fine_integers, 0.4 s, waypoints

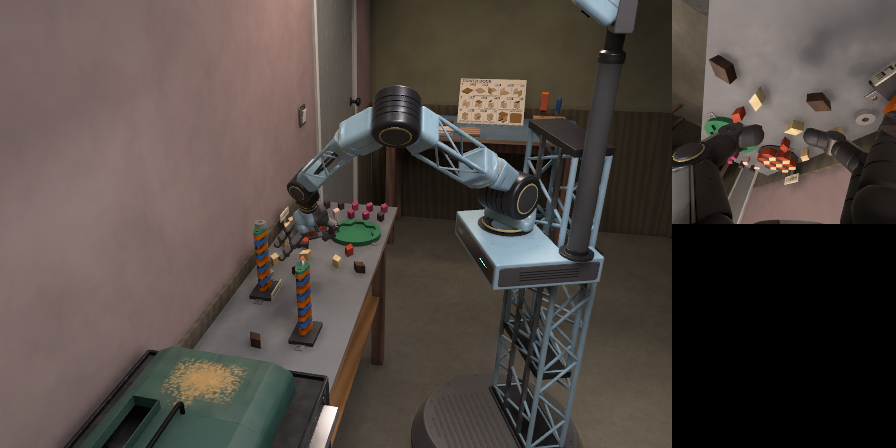R 621 -238 131, -11 -38 -92, 97 15 -18, 48, tips 0 -37 158, 30 125 157, 0 34 160, -30 124 157. Base. Camera 708 1483 1017, -8 -90 -43, -99 10 -2
62062,-23822,13125,18612,22589,-5632,4770,0,-3664,15788,3034,12471,15703,0,3436,16022,-3034,12440,15714,0,0,0

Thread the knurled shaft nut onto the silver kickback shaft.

66388,-31339,9880,17059,22476,-6679,4743,0,-3641,15788,3034,12470,15717,0,3484,15971,-3034,12433,15722,-4,2,-3
